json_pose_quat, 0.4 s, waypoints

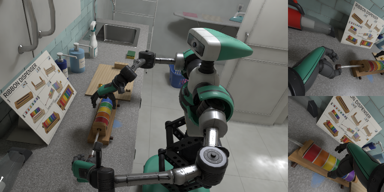R 519 115 1031, 0 0 -100, 100 0 0, 81, tips 15 -1 124, 24 95 126, 6 95 125, -10 40 66, -21 39 59. L 520 423 1022, -5 -84 -54, -97 -9 23, 32, tips 15 -23 124, 24 -71 125, 6 -70 125, -10 -40 66, -22 -39 60. Base. Camera 370 937 1725, -4 -81 -59, -99 -5 13
{"right": {"position": [0.519, 0.115, 1.031], "rotation": [0.001, -0.708, -0.706, 0.001], "gripper": 0.081, "thumb": [0.015, -0.001, 0.124], "index": [0.024, 0.095, 0.126], "middle": [0.006, 0.095, 0.125], "ring": [-0.010, 0.040, 0.066], "little": [-0.021, 0.039, 0.059]}, "left": {"position": [0.520, 0.423, 1.022], "rotation": [0.391, 0.684, -0.549, 0.279], "gripper": 0.032, "thumb": [0.015, -0.023, 0.124], "index": [0.024, -0.071, 0.125], "middle": [0.006, -0.070, 0.125], "ring": [-0.010, -0.040, 0.066], "little": [-0.022, -0.039, 0.060]}, "base": [0.000, 0.000, 0.000]}

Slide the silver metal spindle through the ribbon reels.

{"right": {"position": [0.520, 0.121, 1.010], "rotation": [0.001, -0.708, -0.706, 0.000], "gripper": 0.082, "middle": [0.006, 0.096, 0.125], "little": [-0.022, 0.039, 0.059]}, "left": {"position": [0.519, 0.438, 1.009], "rotation": [0.479, 0.649, -0.488, 0.333], "gripper": 0.027, "thumb": [0.015, -0.029, 0.123], "index": [0.024, -0.066, 0.124], "middle": [0.006, -0.067, 0.124], "ring": [-0.010, -0.040, 0.065], "little": [-0.021, -0.039, 0.058]}}
